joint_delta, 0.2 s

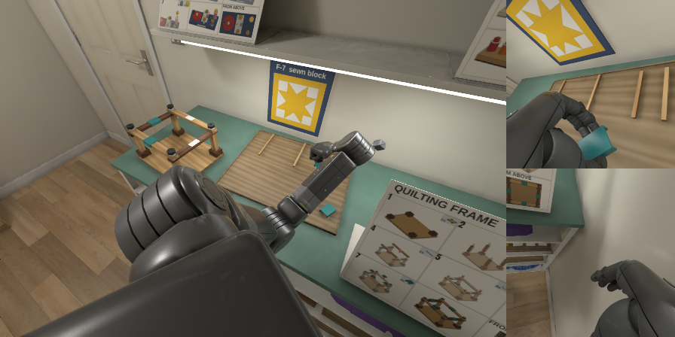R joints 119 101 -112 137 -105 83 -133, 279 -378 203, -25 5 -97, 95 -16 -26, 96, tips 15 -12 123, 21 106 124, 4 106 125, -13 107 122, -28 104 102. L joints 29 8 6 92 -35 -100 54, 498 419 88, 3 9 -100, -25 -96 -9, 28, tips 15 -24 124, 24 -67 125, 6 -67 125, -10 -40 59, -21 -40 54. Torso joints 365. Base. Head 62 46. Camera 31 69 619, 32 62 -72, 88 -47 -1

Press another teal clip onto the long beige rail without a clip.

L474542502598509488426485t501486496i499507498m500507498r500499499l500500499
